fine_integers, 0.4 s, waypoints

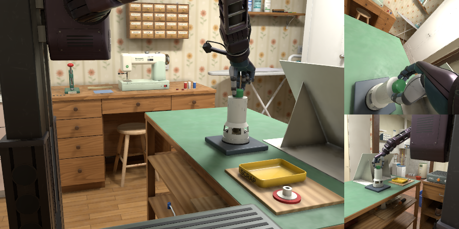R 494 -68 176, 0 0 -100, 66 75 0, 35, tips 13 15 105, 20 63 106, 5 63 105, -8 34 55, -18 33 50. Base. Camera 93 -977 334, 21 95 -23, 98 -21 0
49416,-6841,17567,-11011,-29397,67,3545,1281,1517,10469,2011,6345,10585,533,6298,10497,-799,3399,5495,-1766,3265,4959,0,0,0

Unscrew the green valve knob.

49567,-6859,17625,-21265,-23115,19,3528,1244,1485,10466,2011,6326,10583,540,6306,10539,-799,3389,5582,-1737,3259,4997,-11,9,0
